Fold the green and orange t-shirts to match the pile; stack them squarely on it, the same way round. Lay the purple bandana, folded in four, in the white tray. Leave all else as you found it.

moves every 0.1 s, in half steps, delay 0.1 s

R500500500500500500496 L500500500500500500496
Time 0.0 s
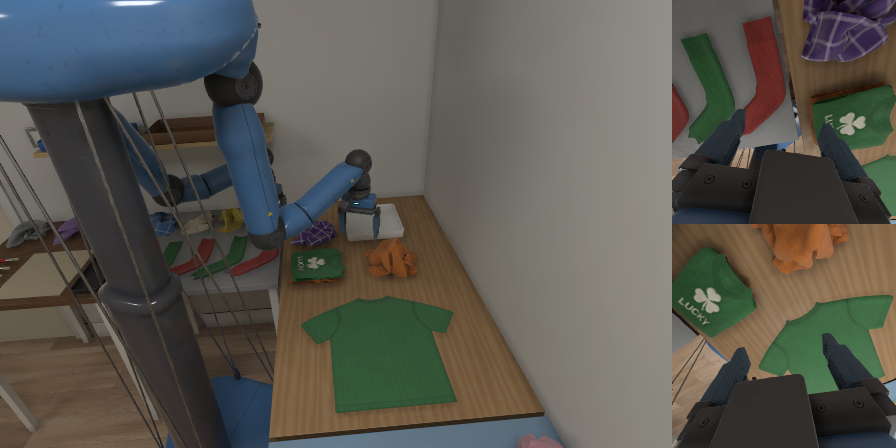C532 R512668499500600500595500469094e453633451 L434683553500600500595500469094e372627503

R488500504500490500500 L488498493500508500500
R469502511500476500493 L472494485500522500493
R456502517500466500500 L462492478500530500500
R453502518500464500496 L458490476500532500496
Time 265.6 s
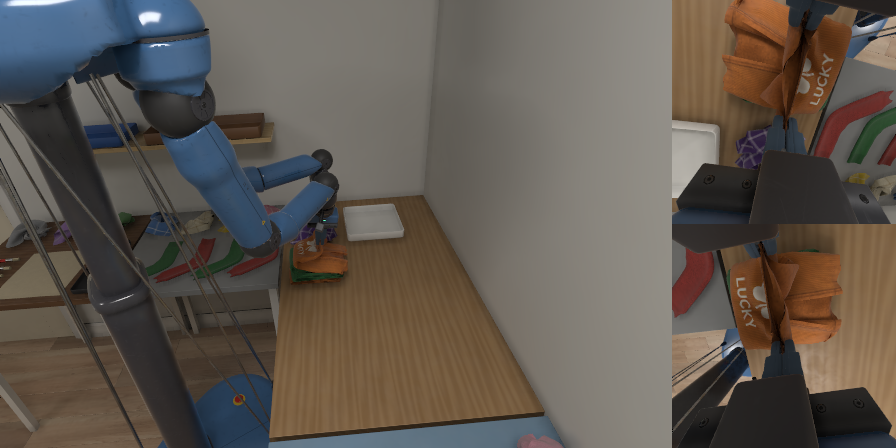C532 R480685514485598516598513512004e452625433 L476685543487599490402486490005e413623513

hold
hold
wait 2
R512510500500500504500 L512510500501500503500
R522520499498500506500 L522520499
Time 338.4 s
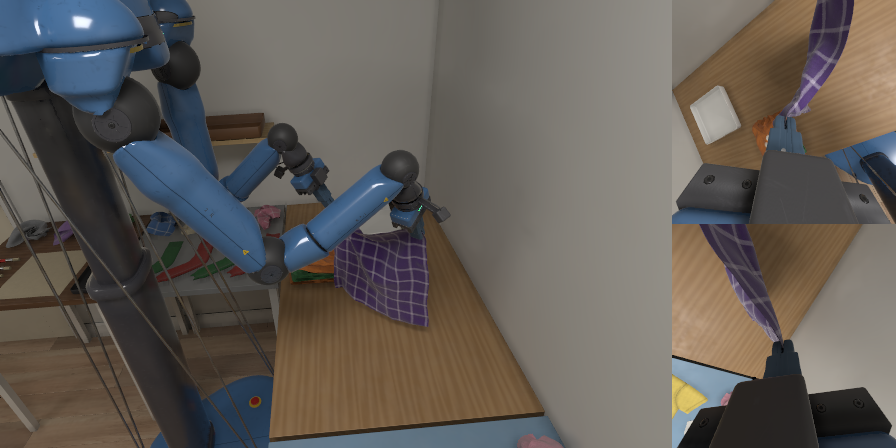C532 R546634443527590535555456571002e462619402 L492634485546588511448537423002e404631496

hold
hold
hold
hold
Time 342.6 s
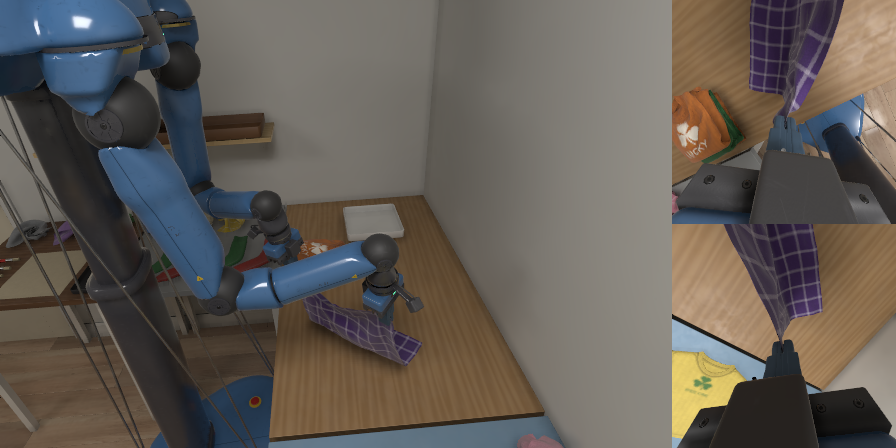C532 R523674411509598518560480577002e440629392 L466674455521598504440516421002e394630504

R490522489 L492522490
R497506498499500502500 L498508496
hold
hold
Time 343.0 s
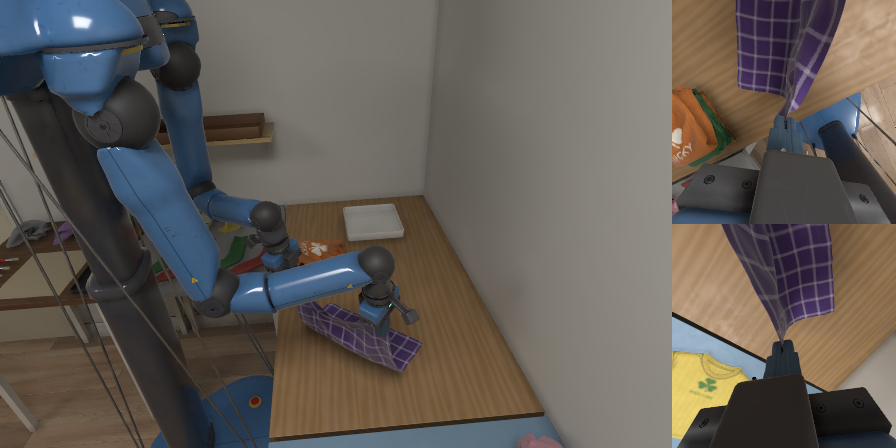C532 R521679408508598516560482578002e438629391 L464680453518598504440514421002e394630504

L500498500
hold
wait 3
R496500491 L500506496499500502500
R492500483 L501512491498500503500
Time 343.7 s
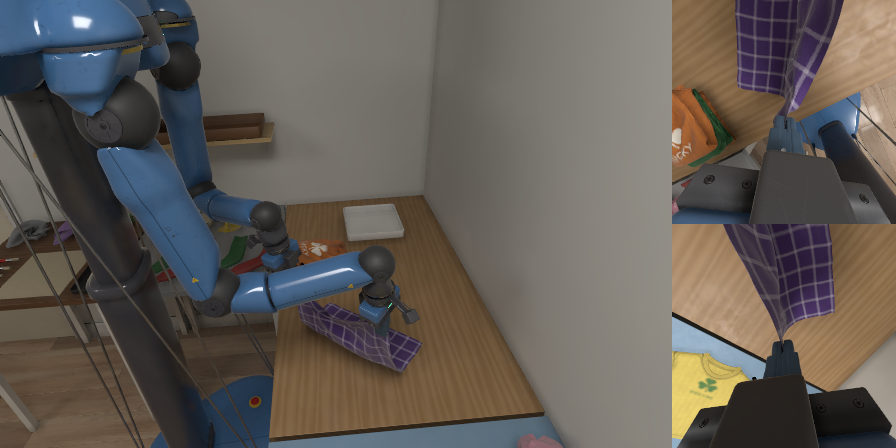C532 R521679408508598516560483578002e437629391 L464680453518598503440514421002e394630504

R492500483499500502500 L499514490498500503500
R494498487 L498514492498500503500
R498498489 L499514494
R499502494497500501500 L499516497498500503500
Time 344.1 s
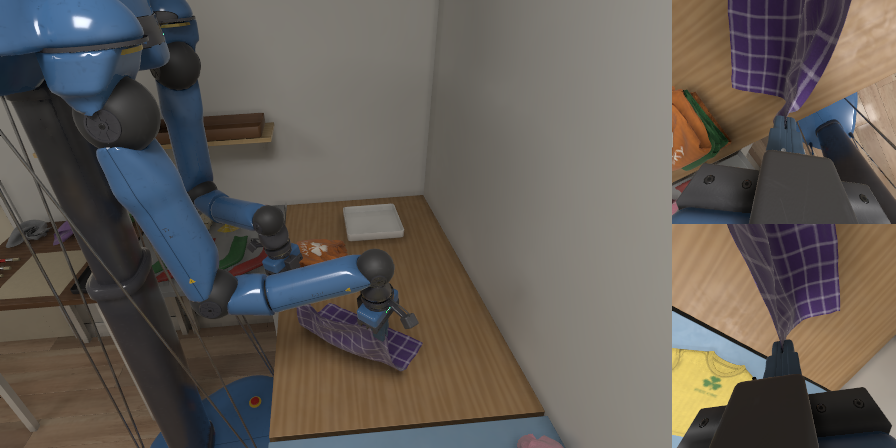C532 R520679405507599516561483578002e436629391 L464682451516599502440511421002e395630503

R502508501 L501516498
R507518504 L503516499499500502500
R512530507499500502500 L504520500501500503500
R514538511 L506520502
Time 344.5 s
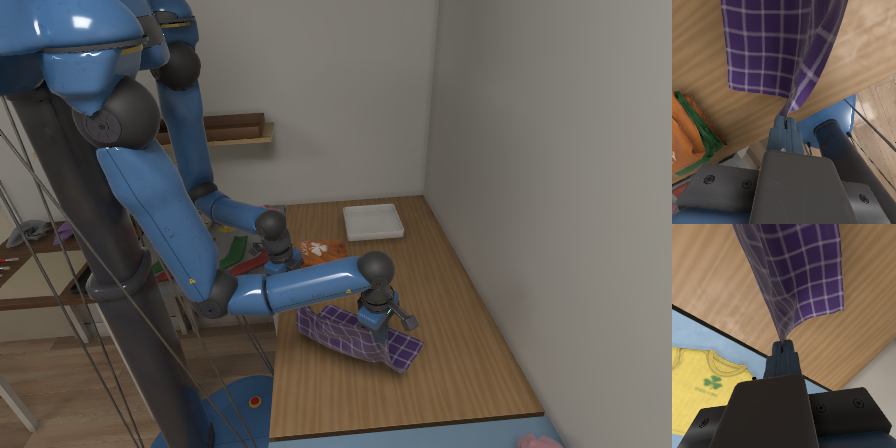C532 R521681405507599514561484578002e437629391 L465686450514599501440510421002e396630502

R516536512 L506518502499500502500
R516532515497500501500 L508516503499500502500
R517524518 L510514506
R518514521 L513510513
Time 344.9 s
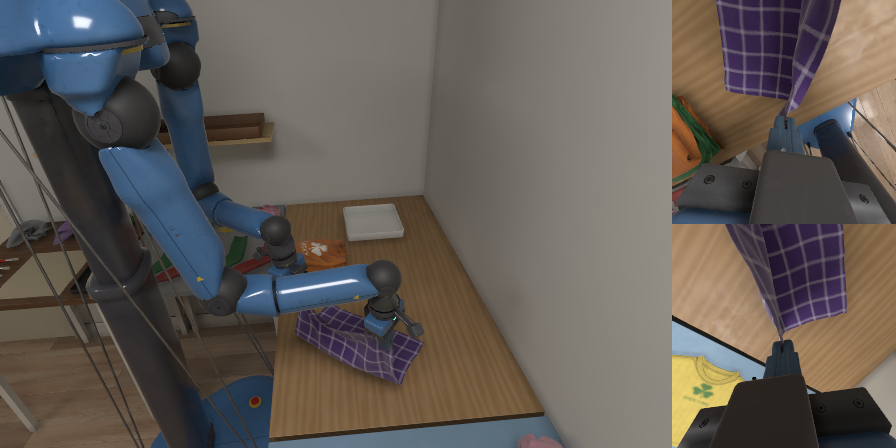C532 R524690408506599513561486578002e442628392 L467691451512599501440509421002e397631501

R518510523 L517508522501500503500
R520510524 L519508526
R522510526 L521510527502500501500
R521512527 L522512528
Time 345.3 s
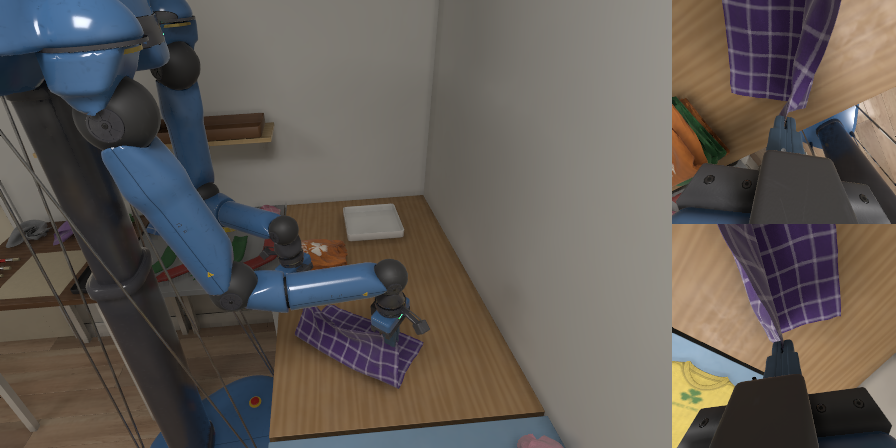C532 R529693413506599513561486578002e448626394 L470693456511599502440508421002e398631499

R521514527501500498500 L521514527
R520516524 L519516526
R520520524 L517520525501500503500
R520522524501500498500 L520522524
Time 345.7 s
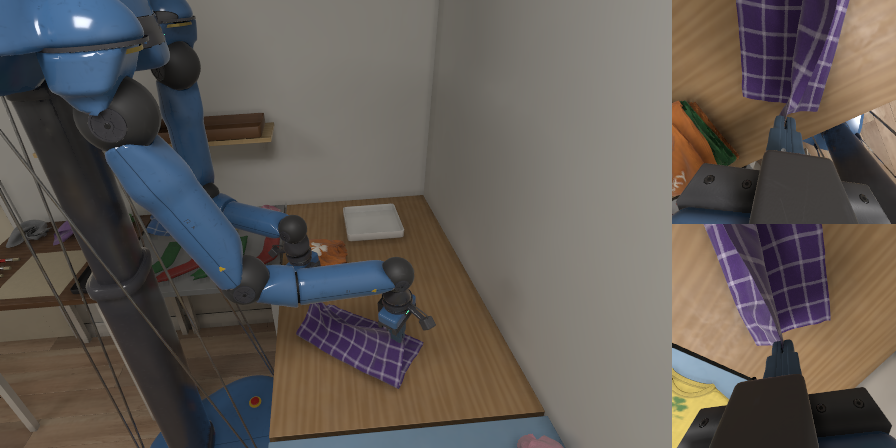C532 R533696419506599513561486578002e452625396 L474696461511599502440508421002e398631499

R520526524499500497500 L520526524
R520528524499500497500 L520528524
R517530525 L520530524499500502500
R517528522 L518530523
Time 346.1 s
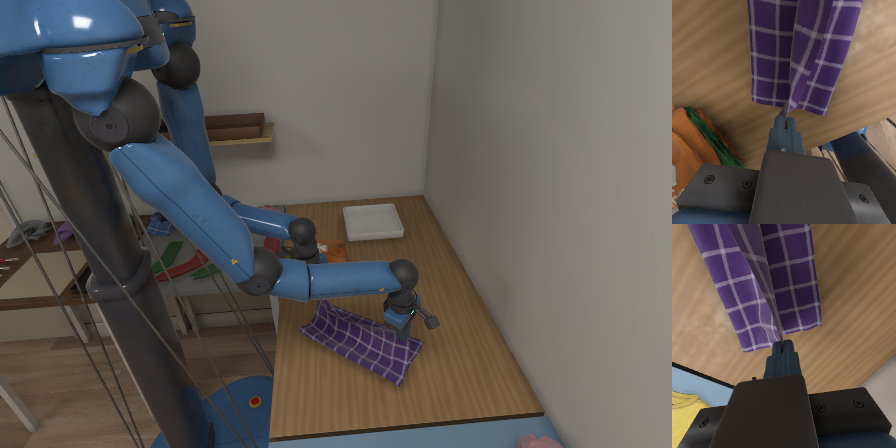C532 R538703425508599513561485578002e460621399 L479703468509600502439507421002e402631496

R510518514501500498500 L509518515
hold
hold
L498498499
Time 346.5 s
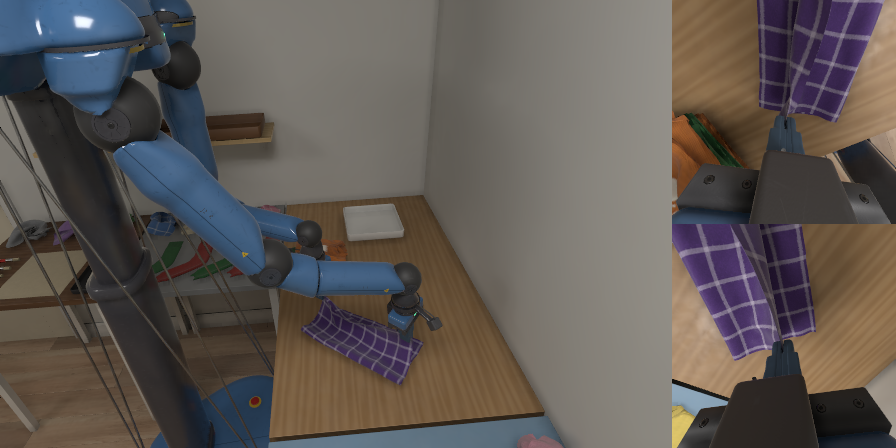C532 R540706427508599514560484578002e462619400 L481706470509600502439507421002e403631496

hold
hold
R502500501
R502498501
